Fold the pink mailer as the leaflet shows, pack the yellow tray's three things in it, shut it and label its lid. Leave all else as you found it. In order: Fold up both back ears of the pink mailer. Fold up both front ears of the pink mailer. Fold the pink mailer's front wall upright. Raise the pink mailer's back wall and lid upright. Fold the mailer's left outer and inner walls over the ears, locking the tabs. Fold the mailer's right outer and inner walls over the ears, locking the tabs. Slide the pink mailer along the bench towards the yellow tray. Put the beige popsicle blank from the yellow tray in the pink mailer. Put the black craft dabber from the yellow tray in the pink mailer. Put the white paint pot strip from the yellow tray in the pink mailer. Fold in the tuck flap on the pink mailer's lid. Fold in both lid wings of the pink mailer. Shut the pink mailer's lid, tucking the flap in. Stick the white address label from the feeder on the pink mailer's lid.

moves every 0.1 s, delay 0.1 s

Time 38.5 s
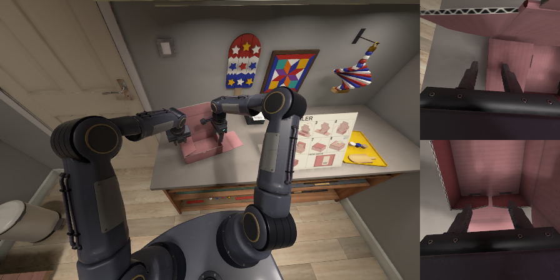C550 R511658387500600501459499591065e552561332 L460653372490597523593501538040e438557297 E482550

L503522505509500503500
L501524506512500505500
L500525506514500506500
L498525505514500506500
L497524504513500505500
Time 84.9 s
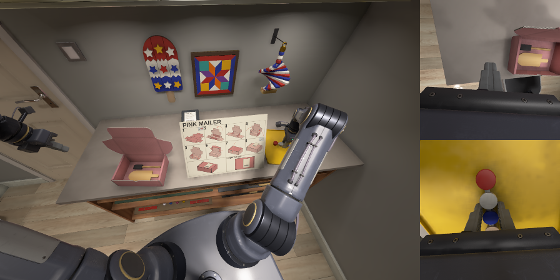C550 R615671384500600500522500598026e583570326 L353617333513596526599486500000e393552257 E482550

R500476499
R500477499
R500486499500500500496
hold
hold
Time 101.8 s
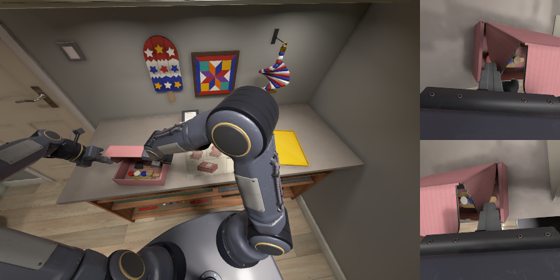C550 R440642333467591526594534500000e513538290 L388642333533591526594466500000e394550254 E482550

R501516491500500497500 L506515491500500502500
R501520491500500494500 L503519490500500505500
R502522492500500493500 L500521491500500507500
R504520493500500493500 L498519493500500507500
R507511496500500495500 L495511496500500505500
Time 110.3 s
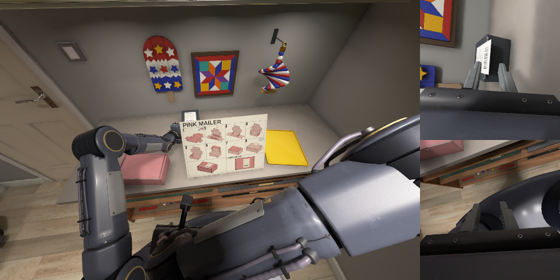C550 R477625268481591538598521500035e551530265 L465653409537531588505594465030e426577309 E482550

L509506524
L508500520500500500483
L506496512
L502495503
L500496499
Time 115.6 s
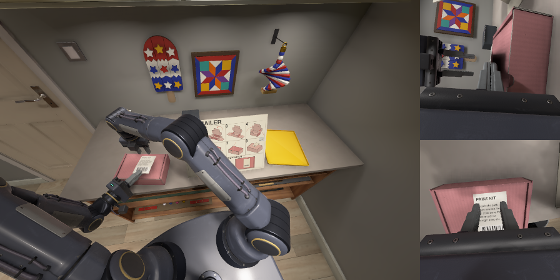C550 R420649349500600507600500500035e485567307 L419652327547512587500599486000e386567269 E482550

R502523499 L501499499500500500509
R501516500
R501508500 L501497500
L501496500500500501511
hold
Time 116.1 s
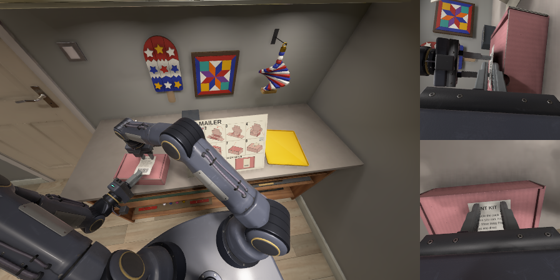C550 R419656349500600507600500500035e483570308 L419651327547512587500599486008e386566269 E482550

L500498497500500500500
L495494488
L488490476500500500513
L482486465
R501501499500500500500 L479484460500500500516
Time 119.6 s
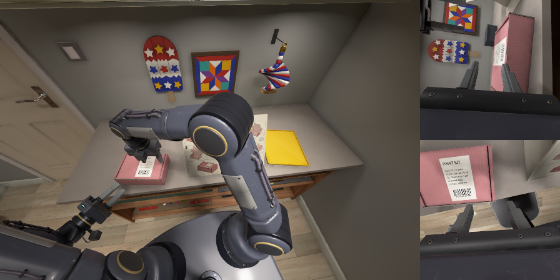C550 R440629328500600507600500499060e506542293 L408644306547513587500599486040e386559255 E482550

hold
hold
hold
hold
hold
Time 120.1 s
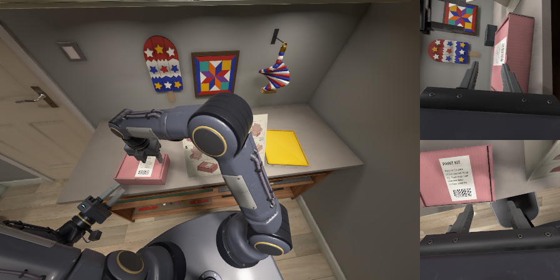C550 R439629328500600507600500499060e506542293 L408644306547513587500599486040e386559255 E482550

hold
hold
hold
hold
hold
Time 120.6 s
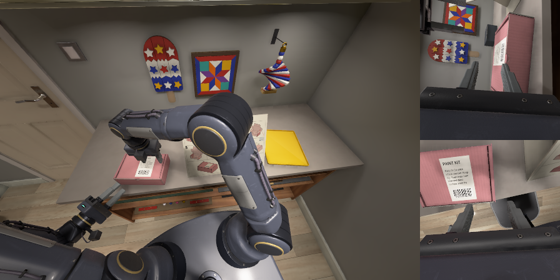C550 R439629328500600507600500499060e506542293 L408644306547513587500599486040e386559255 E482550

done
